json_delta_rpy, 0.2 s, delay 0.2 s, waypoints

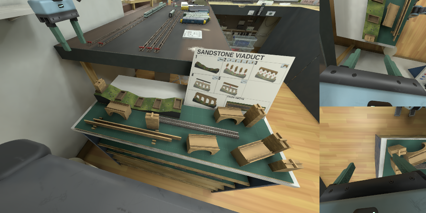R 395 -497 153, 1 0 -100, -23 97 0, 110. L 557 448 321, 0 1 -100, -100 0 0, 70. Base. Head 14 49. Camera 196 19 470, 64 16 -75, 24 -97 0

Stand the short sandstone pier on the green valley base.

{"right": {"position": {"x": -2.9, "y": 69.1, "z": -27.1}, "rotation": {"roll": 0.0, "pitch": 0.0, "yaw": -0.1}, "grip": 0.65}, "left": {"position": {"x": 0.1, "y": 0.1, "z": -0.4}, "rotation": {"roll": -0.3, "pitch": 0.0, "yaw": -0.3}}}
